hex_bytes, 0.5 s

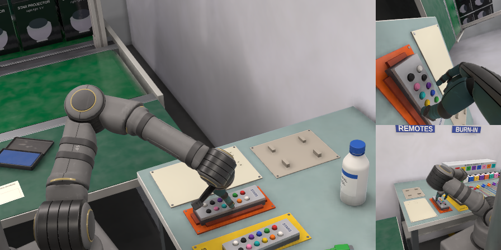R 15 924 1099, 35 93 14, -38 0 93, 32, tips 13 8 105, 13 69 106, 5 37 62. Base. Camera 965, -4 55 84, 100 8 0

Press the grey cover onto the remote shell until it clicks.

800800800800800800CA28048627F480A7A37F480A80080C800800800
